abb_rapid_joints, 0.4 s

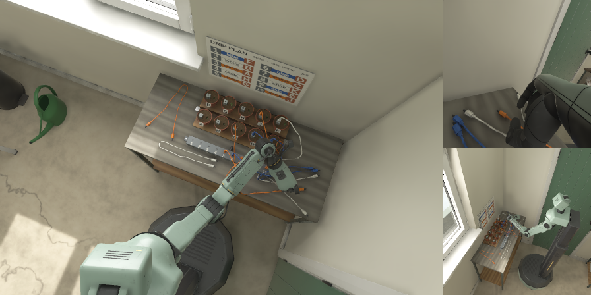R joints 20 25 82 -53 -105 110, 541 -367 75, 13 -39 -91, -76 -63 16, 12, tips 23 34 129, 23 79 131, 8 52 89, -13 48 79. Torso joints 594. Base. Camera 231 -148 1519, 22 10 -97, 38 -92 0
MoveAbsJ [20.0,25.0,81.6,-53.2,-105.5,110.4], vmax, fine, tool0;
g_MoveTo 12.4;
Set_thumb [22.6,34.0,128.8];
Set_index [23.4,78.9,130.8];
Set_middle [8.1,52.1,89.4];
Set_ring [-13.3,48.2,79.2];
Set_torso [593.9];
Set_base [0.0,0.0,0.0];

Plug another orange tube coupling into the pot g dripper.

MoveAbsJ [25.3,26.4,78.0,-45.2,-106.3,119.6], vmax, fine, tool0;
g_MoveTo 12.8;
Set_thumb [22.6,33.9,128.8];
Set_index [23.4,78.9,130.7];
Set_middle [8.1,52.1,88.8];
Set_ring [-13.3,48.2,79.3];
